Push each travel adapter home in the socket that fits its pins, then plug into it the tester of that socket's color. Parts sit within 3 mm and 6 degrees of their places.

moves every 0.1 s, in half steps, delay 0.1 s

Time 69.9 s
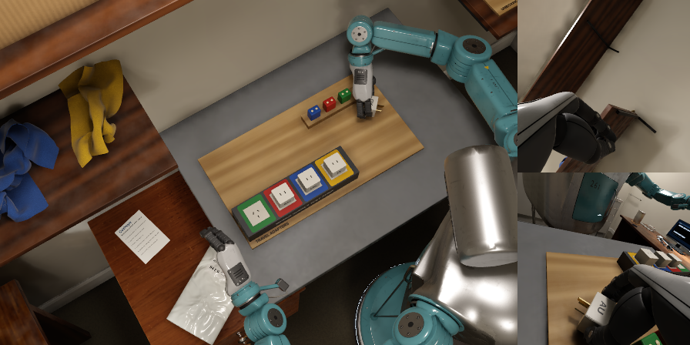C567 R557882461525597494476500403038t515520624i521573625m504574625e613838467 L457821349440537571514592464000t514458623i522450625m504450625e514825239

R482428477508506513500e516466511
R474428466514510522500
R465434455519514527500
R456440447521514529500
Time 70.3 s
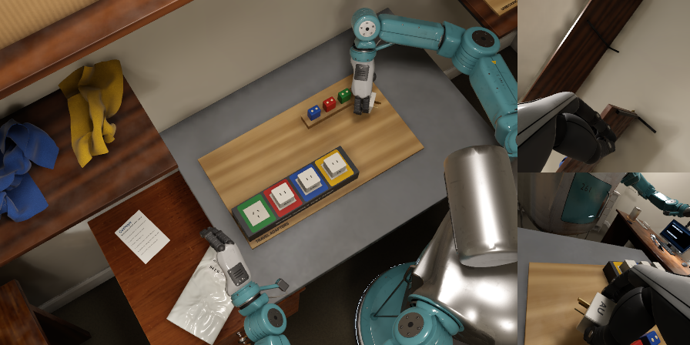C567 R551868454512599503470506405038t515519624i521572626m504573625e617832469 L457821349440537571514592464000t514458623i522450625m504450625e514825239

R448448438522514531500
R443456431520514531500
R438462426520514531500
R433470423522514531500
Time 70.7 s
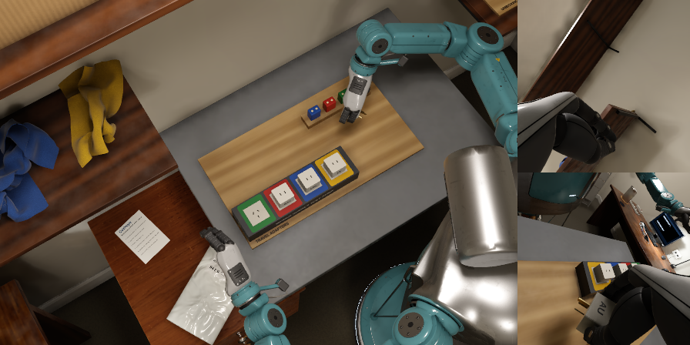C567 R538858441491598518458513410038t515519624i521572626m504573625e615829469 L457821349440537571514592464000t514458623i522450625m504450625e514825239

R428476417522514531500e455484490
R426482416520514531500
R425486414520514531500
R425492412522514531500
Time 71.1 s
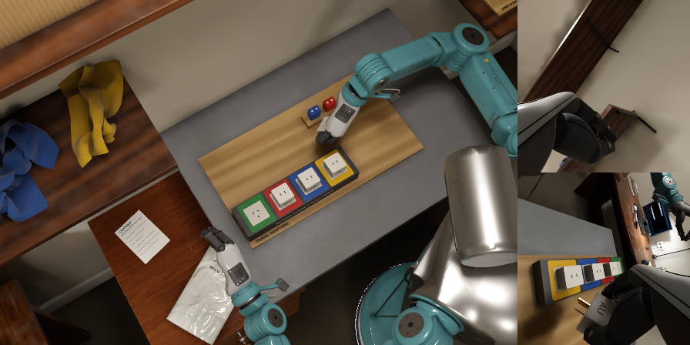C567 R522853424473590535446516418038t515519624i521572626m504573625e603826465 L457821349440537571514592464000t514458623i522450625m504450625e514825239

R423498412522514531500
R423504414522514531500
R424508416522514531500 Li500501500
R424514418522514531500
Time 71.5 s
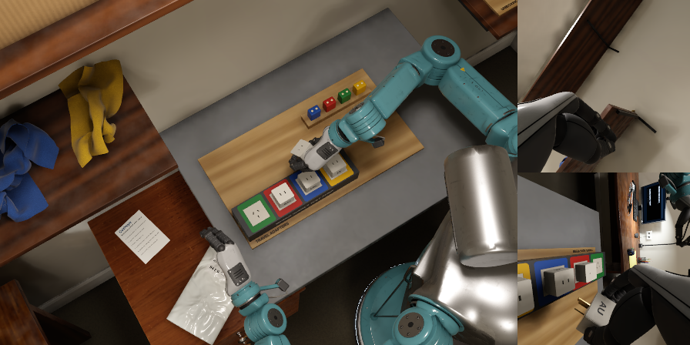C567 R506853407460576551434515426038t515519624i521572626m504573625e585826454 L457821349440537571514592464000t514458623i522450625m504450625e514825239

R427520420522514531500
R432526425524514530500
R439528432524514532500e436516414
R444534439524516532500
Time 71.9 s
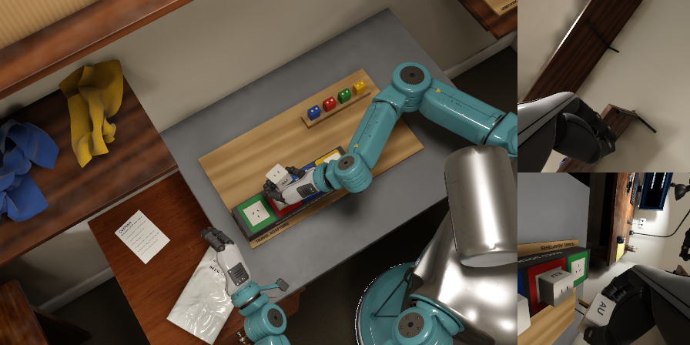C567 R491856391451556566425510435038t515519624i521572626m504573625e569829437 L457821349440537571514592464000t514458623i522450625m504450625e514825239

R448538446524516530500
R455542455524516530500e468556414
R465544466524514530500e484576422
R477546476519512525500e498578435 Li499502499
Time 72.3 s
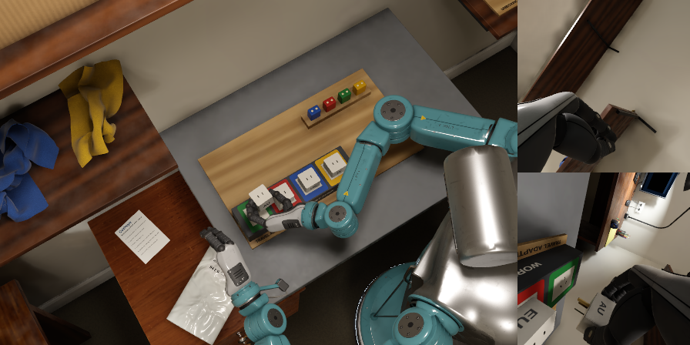C567 R482863381448534579417502445038t515519624i521572626m504573625e562839419 L457821349440537571514592464000t514458623i522450625m504450625e514825239

R485542486513508514500e506564456
R493532495e508542478
R498518500
hold
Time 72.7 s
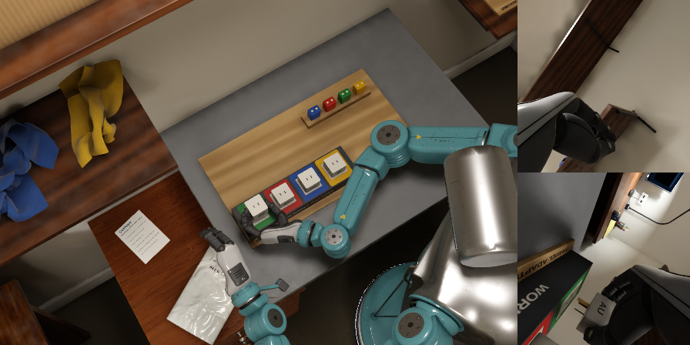C567 R480869379449526582415500448038t515519624i521572626m504573625e563848413 L457821349440537571514592464000t514459623i521450625m504450625e514825239

hold
hold
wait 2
R498502502497500496500 Li500501500
R496506503495502493500
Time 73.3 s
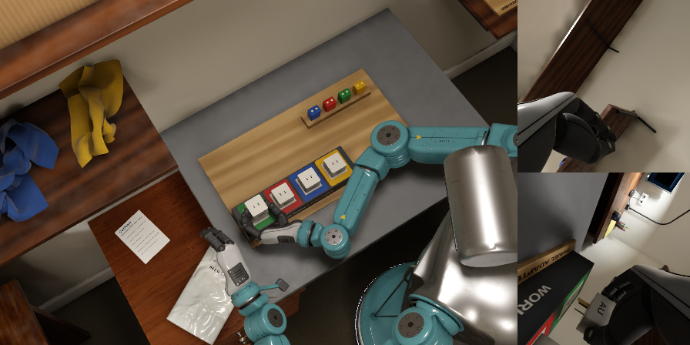C567 R480869379449526582415500447038t515519624i521572626m504573625e563848413 L457821349440537571514592464000t514459623i521450625m504450625e514825239

R496508503497502492500 Lt501499499
R498508500
R500506498
R500506498 Lt501498500
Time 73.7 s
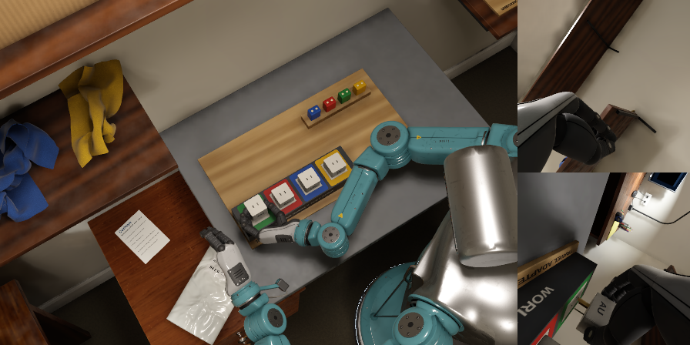C567 R480871380451530582414502448038t515519624i521572626m504573625e563849413 L457821349440537571514592464000t514459623i522450625m504450625e514825239

R500508500
R500508500e506514499 Li500502499
R500508500e506516499
Re504510499
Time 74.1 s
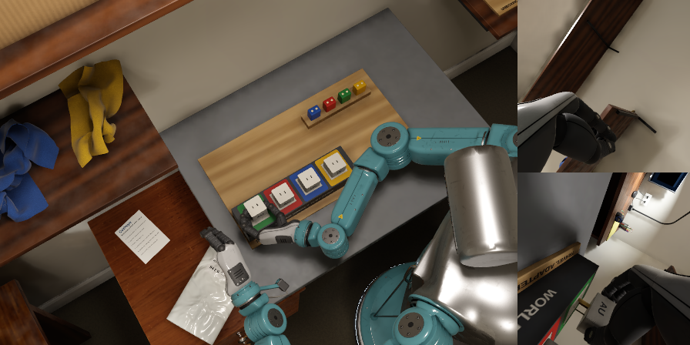C567 R480872380451530582415502448038t514520624i520572626m504573626e564851412 L457821349440537571514592464000t514459623i522450625m504450625e514825239

hold
hold
R502498502
R502492502
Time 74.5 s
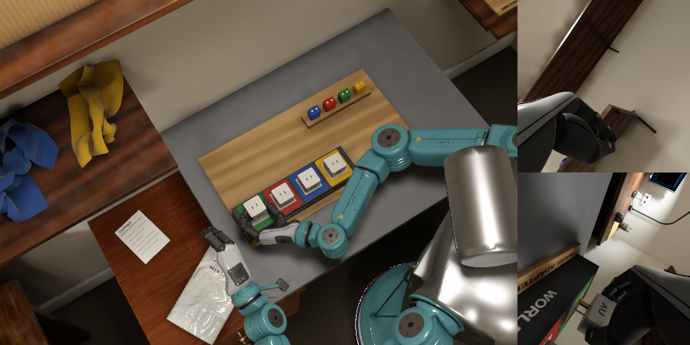C567 R479872380451530582415502448038t513520624i520572626m504573626e564851412 L457821349440537571514592464000t514459623i522450625m504450625e514825239

R500492502
R500494500
hold
hold
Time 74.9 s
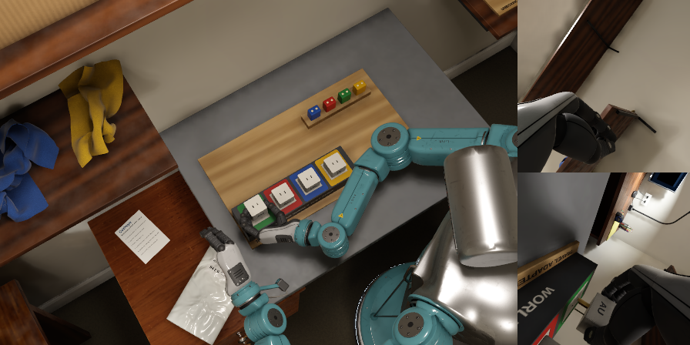C567 R480871380451530582414502448038t515519624i521572626m504573626e564850413 L457821349440537571514592464000t514459623i522450625m504450625e514825239

hold
R500502498501500506500
R500504498504500511500e505516495
R500504498504500509500
hold
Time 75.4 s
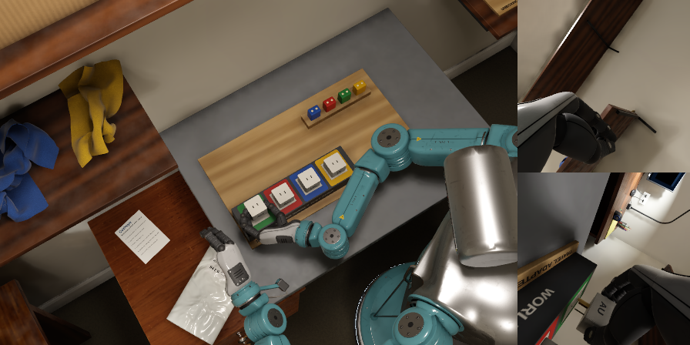C567 R480871380450526582414499448038t515519624i521572626m504573626e564852412 L457821349440537571514592464000t514459623i522450625m504450625e514825239

R500502500
R500506500e506514497
R500510500e508516497
R500510500
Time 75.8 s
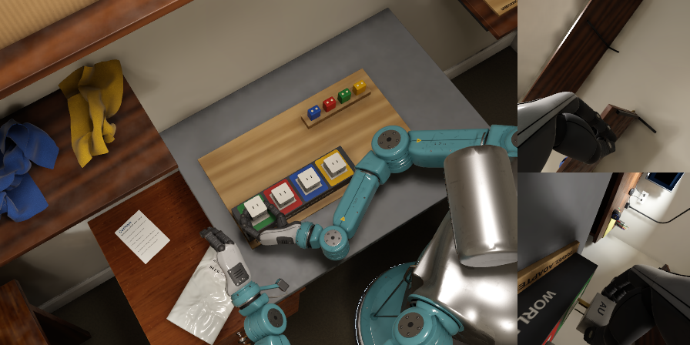C567 R480872379450526582414498448038t515519624i521572626m504573626e565854412 L457821349440537571514592464000t514459623i522450625m504450625e514825239

Rt504527493m500491497
R500502500
hold
hold
